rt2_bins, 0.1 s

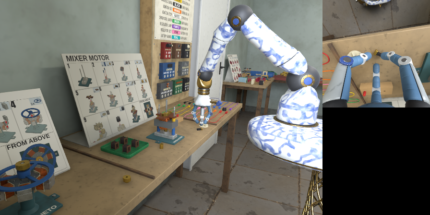R 479 -74 45, 0 0 -100, 63 78 0, 27, tips 0 -21 147, 18 10 146, -18 11 147. Base. Camera 94 1051 412, 47 -85 -25, -87 -49 3

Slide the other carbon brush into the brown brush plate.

0 128 129 121 128 128 128 208 128 128 128 128 128 128 128 128 128 128 128 128
